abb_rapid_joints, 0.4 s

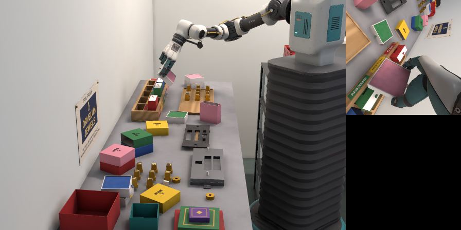R joints 1 66 111 55 -61 -39, 471 -483 195, 28 -49 -83, 68 71 -19, 80, tips 15 1 124, 24 96 126, 6 95 125, -11 43 56, -22 42 51. Torso joints 387. Base. Camera 1688 1305 738, -54 -77 -34, -82 58 0
MoveAbsJ [0.7,65.5,111.2,55.4,-60.8,-38.7], vmax, fine, tool0;
g_MoveTo 79.8;
Set_thumb [15.2,0.7,124.5];
Set_index [23.8,95.7,125.9];
Set_middle [5.9,95.4,125.4];
Set_ring [-10.6,42.5,55.8];
Set_little [-22.1,41.5,51.1];
Set_torso [387.4];
Set_base [0.0,0.0,0.0];

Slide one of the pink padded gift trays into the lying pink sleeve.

MoveAbsJ [-1.4,62.5,121.6,61.4,-57.8,-64.6], vmax, fine, tool0;
g_MoveTo 65.2;
Set_thumb [15.1,14.9,124.3];
Set_index [22.9,88.7,127.4];
Set_middle [5.9,88.2,125.5];
Set_ring [-10.3,42.4,55.8];
Set_little [-21.3,40.7,51.9];
Set_base [-0.1,-0.1,0.0];
